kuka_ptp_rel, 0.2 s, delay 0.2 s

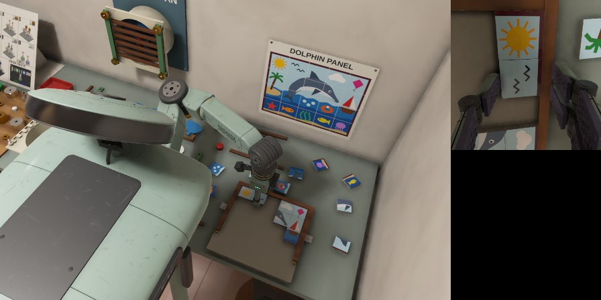R joints -21 101 71 136 78 99 154, 470 -235 39, 16 0 -99, 99 0 16, 55. Torso joints 592. Base. Camera -219 -362 1040, 61 23 -76, 39 -92 4

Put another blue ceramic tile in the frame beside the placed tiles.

PTP_REL {A1 0.73, A2 1.83, A3 0.35, A4 -4.83, A5 -0.68, A6 -0.30, A7 -7.67}
GRIP(54.3)
